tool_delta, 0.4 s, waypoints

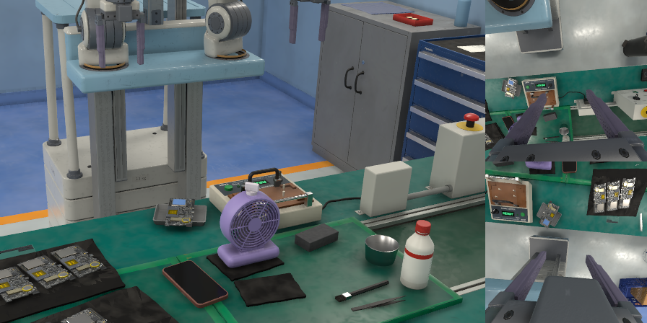R -264 411 1510, 0 100 0, -89 0 -46, 80. L 189 392 1746, 0 100 0, 89 0 46, 80. Camera 1555, 2 40 92, 100 -4 0

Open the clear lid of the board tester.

L498497505502500497494
